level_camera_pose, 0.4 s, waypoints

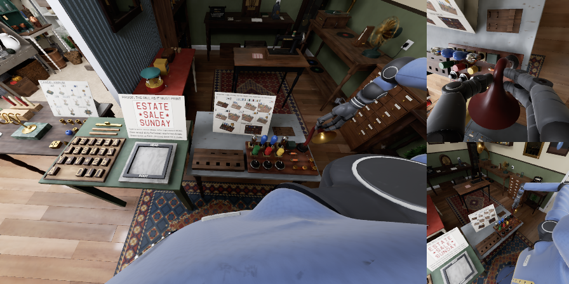R 620 628 545, -31 95 1, 95 31 1, 18, tips 0 -20 176, 15 20 177, -15 22 178. Base. Head -20 54. Camera 876, -1 82 58, 100 1 0
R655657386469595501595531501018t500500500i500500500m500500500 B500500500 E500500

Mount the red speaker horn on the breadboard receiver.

R655657386469595501595531501021t500498500i500502500m500502500
